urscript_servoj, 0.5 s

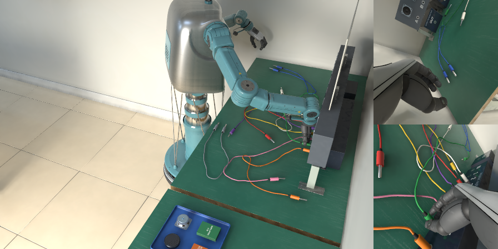R joints 12 70 -12 75 91 -65 -77, 397 -559 47, -5 -29 -95, 51 81 -28, 10, tips 15 31 125, 20 57 125, 4 55 124. L joints 14 40 -16 133 31 -79 -10, 440 240 133, 23 25 -94, -73 68 0, 25, tips 15 -27 124, 21 -66 125, 4 -67 125. Torso joints 292. Base. Camera -293 -1661 1114, 11 78 -62, 98 -17 -4
servoj([0.2019, 1.2165, -0.2090, 1.3153, 1.5895, -1.1430, -1.3439]) # right
rq_move(228) # right
set_thumb([0.015, 0.031, 0.125]) # right
set_index([0.020, 0.057, 0.125]) # right
set_middle([0.004, 0.055, 0.124]) # right
servoj([0.2528, 0.6980, -0.2866, 2.3167, 0.5370, -1.3830, -0.1708]) # left
rq_move(189) # left
set_thumb([0.015, -0.027, 0.124]) # left
set_index([0.021, -0.066, 0.125]) # left
set_middle([0.004, -0.067, 0.125]) # left
set_torso([0.292])
set_base([0.000, 0.000, 0.0000])

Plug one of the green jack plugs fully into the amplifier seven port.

servoj([-0.4400, 1.3136, 0.1799, 1.5272, 1.8331, -0.7259, -1.5038]) # right
rq_move(208) # right
set_thumb([0.016, 0.029, 0.124]) # right
set_index([0.020, 0.061, 0.125]) # right
set_middle([0.004, 0.062, 0.124]) # right
servoj([0.2534, 0.6981, -0.2866, 2.3173, 0.5372, -1.3839, -0.1705]) # left
rq_move(191) # left
set_index([0.021, -0.067, 0.125]) # left
